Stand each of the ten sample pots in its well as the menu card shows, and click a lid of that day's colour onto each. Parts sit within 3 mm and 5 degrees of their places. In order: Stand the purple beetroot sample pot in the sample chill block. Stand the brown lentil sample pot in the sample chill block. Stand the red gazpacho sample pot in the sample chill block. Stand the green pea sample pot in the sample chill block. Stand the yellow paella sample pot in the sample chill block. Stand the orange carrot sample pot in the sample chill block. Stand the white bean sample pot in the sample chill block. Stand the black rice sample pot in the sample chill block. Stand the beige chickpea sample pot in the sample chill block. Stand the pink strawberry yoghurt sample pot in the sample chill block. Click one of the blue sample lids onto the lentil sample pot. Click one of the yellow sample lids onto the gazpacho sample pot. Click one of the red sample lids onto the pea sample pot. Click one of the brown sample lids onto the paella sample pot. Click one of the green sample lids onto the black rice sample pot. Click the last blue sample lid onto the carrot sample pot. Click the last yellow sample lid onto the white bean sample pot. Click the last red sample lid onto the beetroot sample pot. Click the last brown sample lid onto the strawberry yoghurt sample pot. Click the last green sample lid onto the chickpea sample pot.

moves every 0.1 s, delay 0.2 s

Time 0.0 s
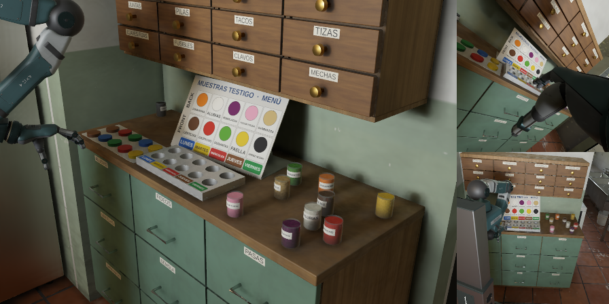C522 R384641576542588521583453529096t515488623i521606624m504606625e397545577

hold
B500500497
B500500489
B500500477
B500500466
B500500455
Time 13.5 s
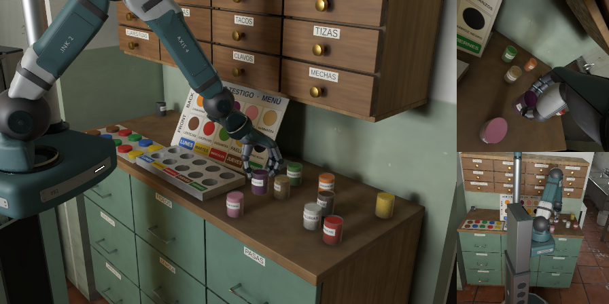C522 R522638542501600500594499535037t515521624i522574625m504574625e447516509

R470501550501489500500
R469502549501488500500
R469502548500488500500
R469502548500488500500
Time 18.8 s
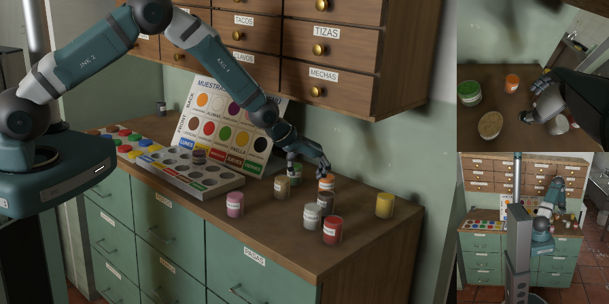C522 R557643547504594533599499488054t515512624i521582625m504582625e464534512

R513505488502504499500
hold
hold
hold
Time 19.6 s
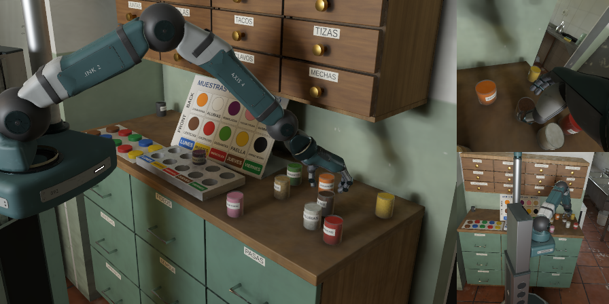C522 R568647538509593536597500476054t515512624i521582625m504582625e470542508

R499510500t500512500i500488500m500488500
R500506500t500502500i500498500m500499500
Rt501509498i500496499m500500499
Rt502522494i500488497m501496498
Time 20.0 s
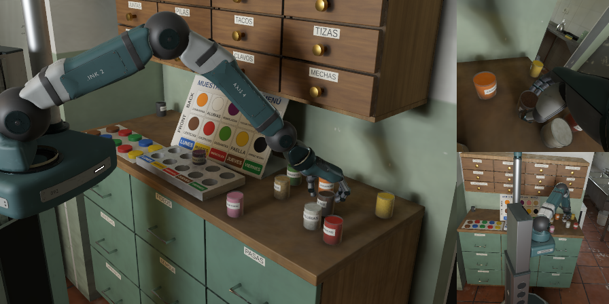C522 R568653538509593536597500476043t515518625i521576626m504575625e472546508

Rt503534489i499479494m501490497
Rt503532490i499477494m500490498
R500498499t503534489i499474493m500487497
R499490500t503534488
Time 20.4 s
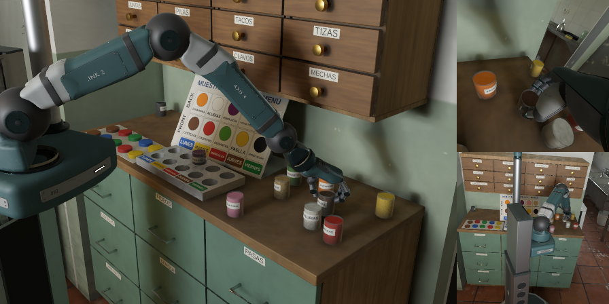C522 R568654539509593536597500477037t515523623i521575625m504575624e472546509

R497481501i499475493
R488471506500498500500t503533489i499478494m501490498
R478467512500497500500t503530490i499479494
R467469518500496500500t503529491i500480495m501491498
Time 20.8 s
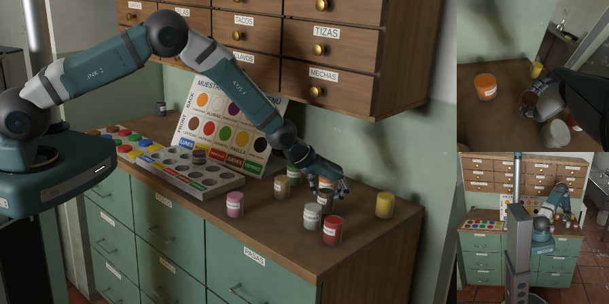C522 R567650539509593537597500477037t515522624i521574625m504573624e471543508

R459474522500495500500t503527492i500481496m500492498
R454481525500493500500t503526493i499482496
R452486527500493501500t503525493i499483496
R451491529500492501500t503524494m501493498
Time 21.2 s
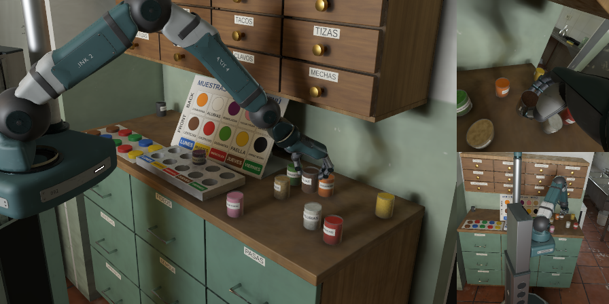C522 R555638545507593537598499482037t515522624i522574625m504574625e461530510

R451495530500492501500t502523494i499484496
R451499530500491501500
R451501530500491501500
R450502530500491500500
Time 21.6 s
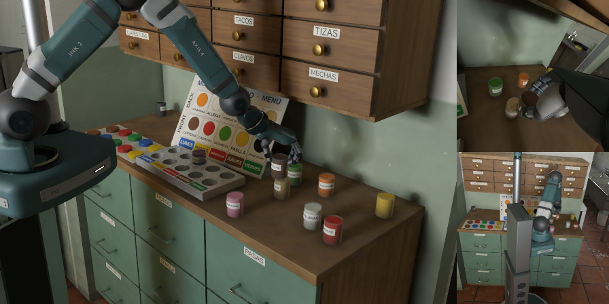C522 R535634556503593537600499492037t515521624i522574625m504574625e451520513

R450503530500490500500t502525493i499483496m500492498
R451503530500490501500
R451503531500490501500
R451504531500489501500
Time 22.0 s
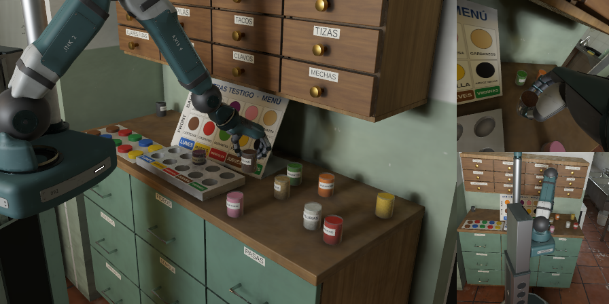C522 R515635567499593537600499506037t515521624i521574625m504574625e443516517

R451504531500489500500
R451504531500488500500
R451504532500488500500
R452504533500488501500
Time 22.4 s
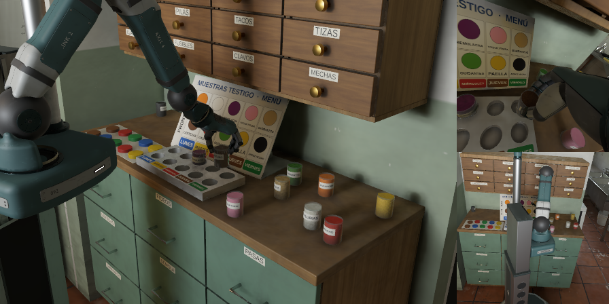C522 R496637578493593536598500521037t515521624i521574625m504573625e436514522

R453504534500488501500
R454505536500487500500
R455505538501487500500
R457506540501488500500
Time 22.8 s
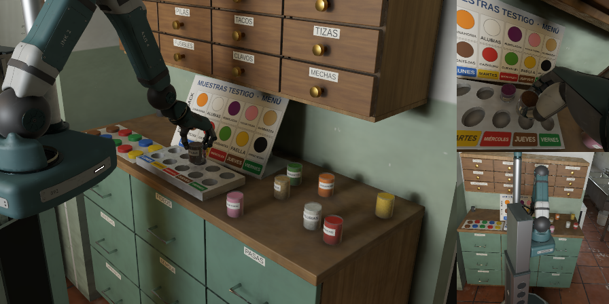C522 R476638591486593534593500537037t515521624i521574625m504573625e430513528

R458507541500488501500
R460508542500488501500
R462510541501489500500
R469509534501491500500
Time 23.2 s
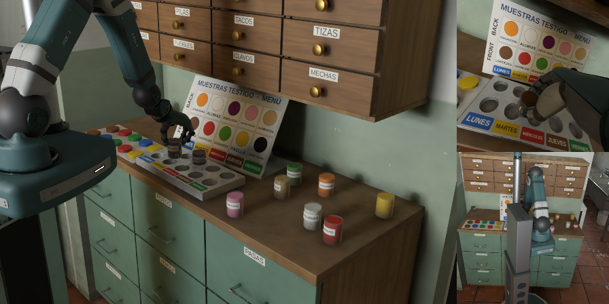C522 R459641606480593531585500553037t515521624i521574625m504573625e425516536

R477508525501494500500
R487504514
hold
R499499501500500500500
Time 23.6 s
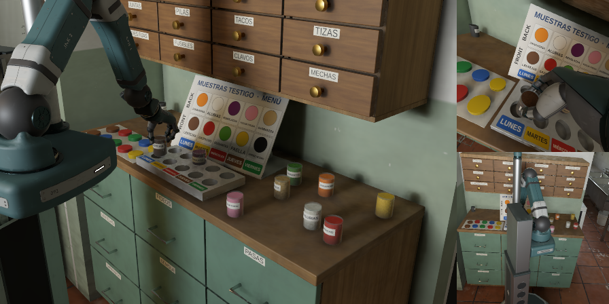C522 R447645620477593529577500564037t515521624i521574625m504573625e421520544

hold
hold
R499502500499498499500
R499504500498496497500
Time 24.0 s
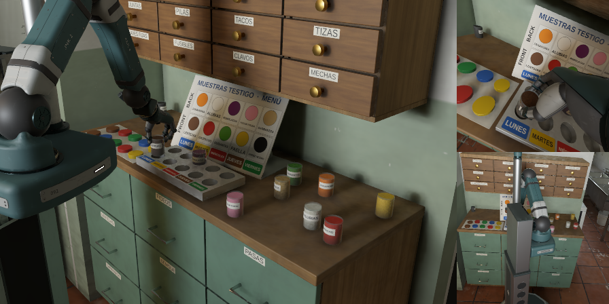C522 R445645621476593529577500564037t515521624i521574625m504573625e421521545

R499508500
R499511500
R500512500
R500511500t502519495i499487497m500494498
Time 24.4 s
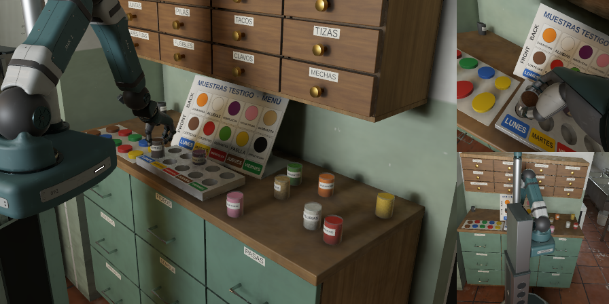C522 R445648621477594526574499567037t515521624i521574625m504573625e421522546

R500508500t501507499i500496499m500498499
Rt500499500i500501500m500501500
Rt500497500i500503500m500503500
R500500499t500495500i500505500m500505500
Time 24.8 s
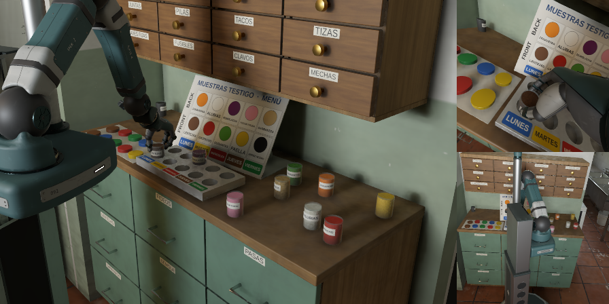C522 R445652621477594526574499567039t516521624i521575625m504574625e422525549

Rt500494500i500505500m500506500
Rt500496500i500502500m500502500
R500498500t500499500
R500489500i500499500
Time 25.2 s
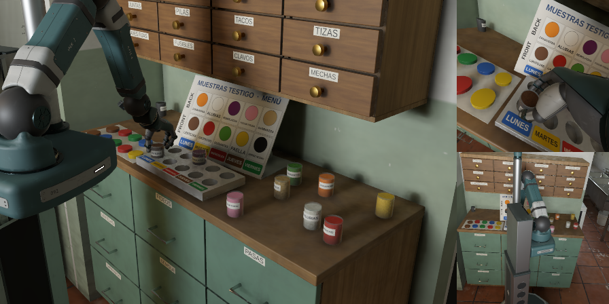C522 R445652621477594526574499567050t515515624i521580625m504580625e422525549

R501479499t500498500i500501500m500502500
R506472493500501499500
R513471486499502499500
R525476476498505499500i500501500
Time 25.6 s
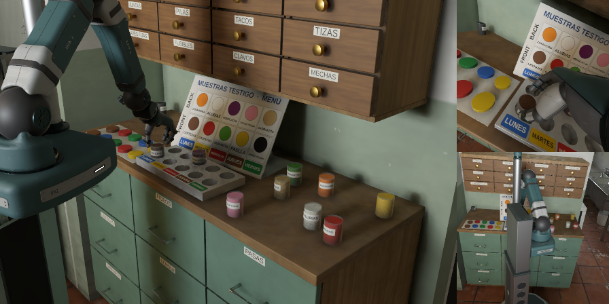C522 R445646621478594526574499567051t515514624i521580625m504580625e421522547

R534483467498506498500
R540491461497507497500
R542496459497508497500
R543499458497509498500
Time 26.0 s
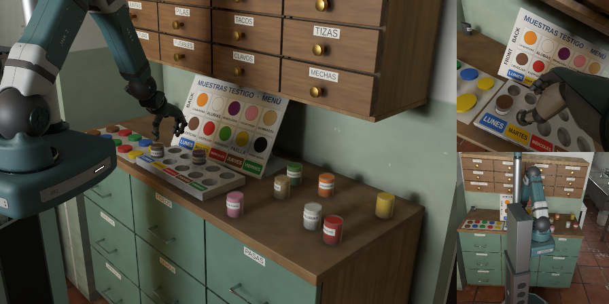C522 R456637610482595526579498562053t515513624i521581625m504581625e422515537

R544501458497509498500
R545501457497509497500
R545502457497509497500
R544502458496509498500
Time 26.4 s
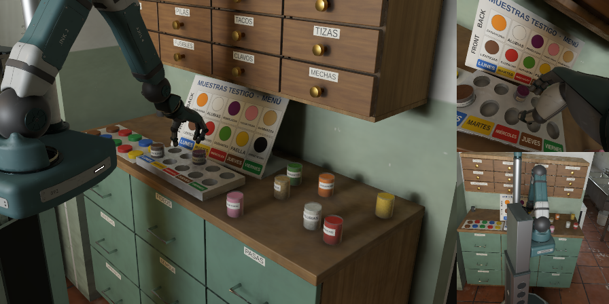C522 R474637594488596524586498551054t515513624i521581625m504581625e427512529

R544503457496509498500
R545502457496509498500
R545502457496508498500
R545502457496508498500
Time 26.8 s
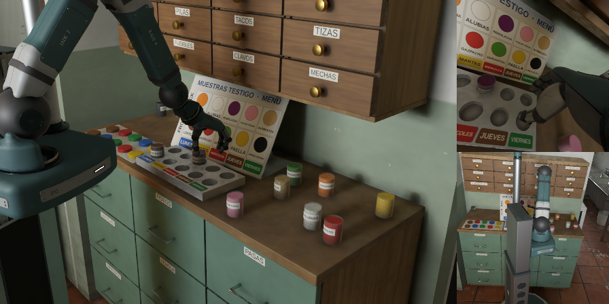C522 R491638577493598521592498540054t515513624i521581625m504581625e434513523

R545503457496508498500
R544503456496508499500
R544503456496508499500
R544502457496507499500
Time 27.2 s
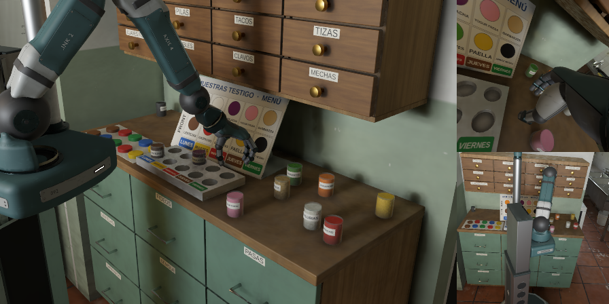C522 R509639560497599516596498530054t515513624i521581625m504581625e441514517

R544503457496507499500
R543502457496507499500
R543503456496506499500
R543503456496506499500
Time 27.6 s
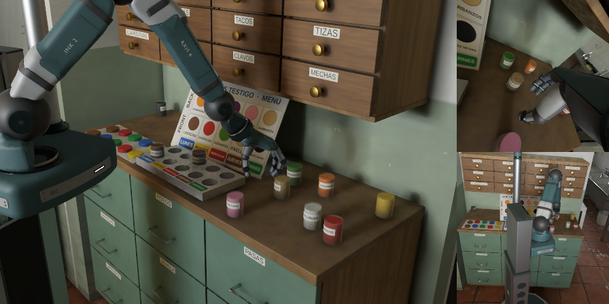C522 R527640543499599511598499520054t515513624i521581625m504581625e449518511

R543504457496505499500
R543504458496505499500
R543505458497504500500
R542507458496504500500
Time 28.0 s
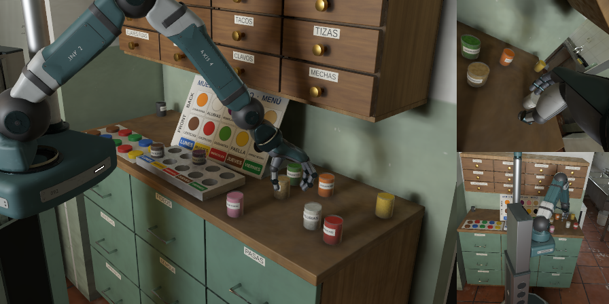C522 R545642526500600506599499512054t515513624i521581625m504581625e457524505

R540510459497503500500
R533510466497503500500
R525509474
R513505485499501499500
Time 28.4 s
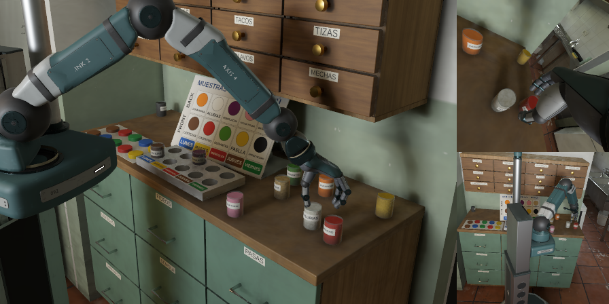C522 R562645510499600501600501507054t515513624i521581625m504581625e466533498

hold
hold
hold
R500507500
